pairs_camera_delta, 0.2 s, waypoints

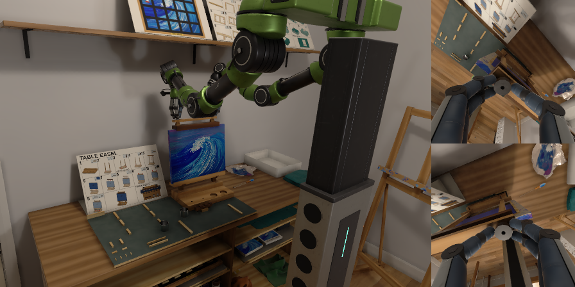R -22 -171 1620, 4 98 19, 91 -12 39, 25, tips 0 -23 144, 12 19 146, -12 19 146. L -195 -144 1491, 2 98 17, 27 -17 95, 24, tips 0 22 144, 12 -20 146, -12 -18 146. Base. Camera 773, 6 -95 -29

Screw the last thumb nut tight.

R: position x=+0 y=-1 z=-1 rotation rx=-1.6 ry=-26.4 rz=-4.7 grip=-24 thumb thumb_x=+0 thumb_y=+18 thumb_z=-7 index index_x=+0 index_y=-14 index_z=-5 middle middle_x=+0 middle_y=-14 middle_z=-5 | L: position x=+0 y=+0 z=+0 rotation rx=-0.2 ry=-26.3 rz=-4.8 grip=-16 thumb thumb_x=+0 thumb_y=-13 thumb_z=-4 index index_x=+0 index_y=+11 index_z=-4 middle middle_x=+0 middle_y=+11 middle_z=-4 | base forward=+0 left=+0 turn_left=+0.0
